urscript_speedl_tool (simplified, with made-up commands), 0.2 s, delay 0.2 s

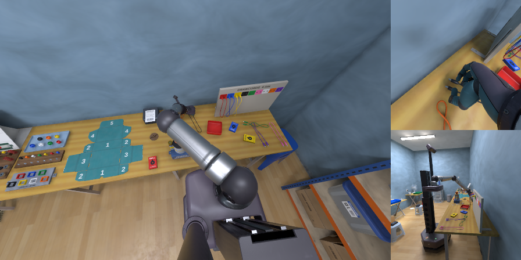R -53 869 696, -14 95 29, 90 0 43, 10, tips 18 29 106, 18 65 108, 6 43 74, -10 41 66, -21 39 60. Base. Camera 901, 0 86 51, 100 0 0

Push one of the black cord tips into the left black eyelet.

speedl(in_tool([-0.011, -0.004, 0.049, 0.00, 0.00, 0.00]), a=5)
rq_move(229)
set_thumb([0.000, 0.000, 0.000])
set_index([0.000, 0.000, 0.000])
set_middle([0.000, 0.000, 0.000])
set_ring([0.000, 0.000, 0.000])
set_little([0.000, 0.000, 0.000])
set_base([0.000, 0.000, 0.00])
